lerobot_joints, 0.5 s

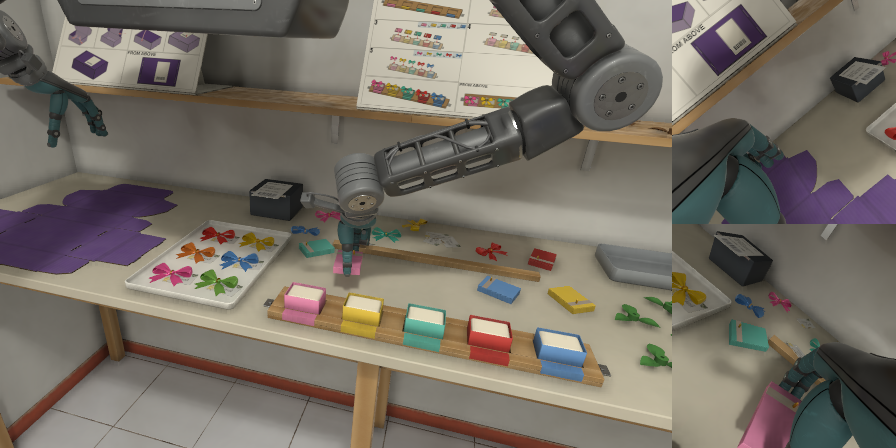R joints 39 50 -121 124 -25 -72 105, 203 -137 68, 0 0 -100, 97 24 0, 65, tips 15 7 125, 24 87 126, 7 87 125, -11 43 55. L joints -61 0 58 137 72 -63 -42, 145 475 248, 1 -1 -100, -100 2 -1, 96, tips 15 12 123, 21 -106 124, 4 -106 125, -13 -107 122. Torso joints 527. Base. Camera -491 -363 476, 85 32 -41, 37 -93 5
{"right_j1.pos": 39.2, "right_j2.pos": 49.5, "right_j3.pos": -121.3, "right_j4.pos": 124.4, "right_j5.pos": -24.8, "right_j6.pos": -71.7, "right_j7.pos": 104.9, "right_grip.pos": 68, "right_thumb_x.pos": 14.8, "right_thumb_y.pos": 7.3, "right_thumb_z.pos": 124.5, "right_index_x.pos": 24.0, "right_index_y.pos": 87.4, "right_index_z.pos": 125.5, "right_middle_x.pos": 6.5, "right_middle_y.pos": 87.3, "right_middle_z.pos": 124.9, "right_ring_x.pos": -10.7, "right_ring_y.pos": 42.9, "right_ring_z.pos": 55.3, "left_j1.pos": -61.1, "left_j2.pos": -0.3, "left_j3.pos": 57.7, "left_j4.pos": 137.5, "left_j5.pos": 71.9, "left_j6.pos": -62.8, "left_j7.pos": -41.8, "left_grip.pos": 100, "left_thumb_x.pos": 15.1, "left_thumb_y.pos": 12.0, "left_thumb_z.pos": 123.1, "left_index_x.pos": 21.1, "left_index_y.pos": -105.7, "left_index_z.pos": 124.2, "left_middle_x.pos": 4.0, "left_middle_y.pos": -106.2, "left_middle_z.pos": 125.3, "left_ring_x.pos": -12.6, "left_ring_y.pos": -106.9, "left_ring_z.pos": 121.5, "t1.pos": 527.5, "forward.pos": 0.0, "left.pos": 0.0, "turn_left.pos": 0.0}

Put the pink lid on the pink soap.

{"right_j1.pos": 41.3, "right_j2.pos": 53.7, "right_j3.pos": -124.3, "right_j4.pos": 127.3, "right_j5.pos": -28.5, "right_j6.pos": -57.8, "right_j7.pos": 89.6, "right_grip.pos": 52, "right_thumb_x.pos": 15.3, "right_thumb_y.pos": 24.3, "right_thumb_z.pos": 123.5, "right_index_x.pos": 23.5, "right_index_y.pos": 78.4, "right_index_z.pos": 125.5, "right_middle_x.pos": 6.3, "right_middle_y.pos": 77.7, "right_middle_z.pos": 123.9, "right_ring_x.pos": -10.8, "right_ring_y.pos": 42.9, "right_ring_z.pos": 55.2, "left_j1.pos": -61.1, "left_j2.pos": -0.2, "left_j3.pos": 57.8, "left_j4.pos": 137.6, "left_j5.pos": 72.0, "left_j6.pos": -62.8, "left_j7.pos": -41.6, "left_grip.pos": 100, "left_thumb_x.pos": 15.0, "left_thumb_y.pos": 12.0, "left_thumb_z.pos": 123.1, "left_index_x.pos": 21.1, "left_index_y.pos": -105.6, "left_index_z.pos": 124.2, "left_middle_x.pos": 4.0, "left_middle_y.pos": -106.2, "left_middle_z.pos": 125.3, "left_ring_x.pos": -12.6, "left_ring_y.pos": -106.9, "left_ring_z.pos": 121.5, "t1.pos": 526.6, "forward.pos": -0.3, "left.pos": 0.0, "turn_left.pos": 0.0}
